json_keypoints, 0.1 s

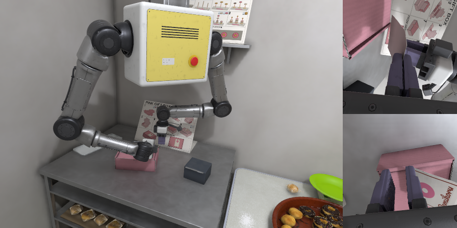R 210 -110 145, 0 0 -100, -84 54 0, 20. L 148 -11 163, 73 -59 -34, 26 -22 94, 0. Base. Camera -772 440 722, 80 -49 -34, -51 -86 5
{"right": {"points": [210.5, -109.9, 264.9, 227.1, -120.6, 144.9, 193.7, -99.2, 144.9]}, "left": {"points": [60.0, 60.1, 204.3, 150.5, -12.9, 172.9, 145.1, -8.4, 153.8]}, "base": [0.0, 0.0, 0.000]}

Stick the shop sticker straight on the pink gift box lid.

{"right": {"points": [210.7, -109.8, 264.9, 227.1, -120.5, 144.9, 193.8, -99.0, 144.9]}, "left": {"points": [105.5, 73.9, 203.3, 200.9, 7.5, 171.8, 195.3, 11.4, 153.0]}, "base": [0.0, 0.1, 0.000]}
